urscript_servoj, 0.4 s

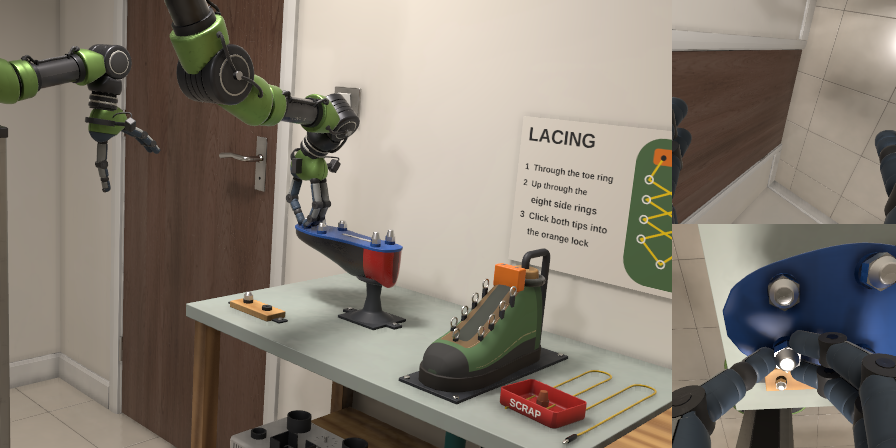R joints -8 24 60 40 -83 88, 592 -83 959, -1 -1 -100, 8 -100 1, 8, tips 0 -13 144, 12 13 145, -12 11 146. L joints 9 -24 126 0 -110 0, 362 264 1037, 53 8 -85, -84 -13 -53, 126, tips 0 75 145, 12 -74 147, -12 -74 147. Torso joints 845. Base. Camera -551 -1372 1287, 68 71 -19, 73 -68 6
servoj([-0.1336, 0.4176, 1.0396, 0.6919, -1.4545, 1.5430]) # right
rq_move(238) # right
set_thumb([0.000, -0.013, 0.144]) # right
set_index([0.012, 0.013, 0.145]) # right
set_middle([-0.012, 0.011, 0.146]) # right
servoj([0.1524, -0.4182, 2.2004, 0.0019, -1.9185, -0.0018]) # left
rq_move(0) # left
set_thumb([0.000, 0.075, 0.145]) # left
set_index([0.012, -0.074, 0.147]) # left
set_middle([-0.012, -0.074, 0.147]) # left
set_torso([0.845])
set_base([0.000, 0.000, 0.0000])

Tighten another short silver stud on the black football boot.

servoj([-0.1925, 0.2399, 1.2980, 0.4160, -0.9513, 2.4640]) # right
rq_move(255) # right
set_thumb([0.000, -0.005, 0.142]) # right
set_index([0.012, 0.009, 0.144]) # right
set_middle([-0.012, 0.008, 0.144]) # right
servoj([0.1509, -0.4191, 2.2011, 0.0016, -1.9179, -0.0002]) # left
set_base([0.000, 0.000, -0.0002])
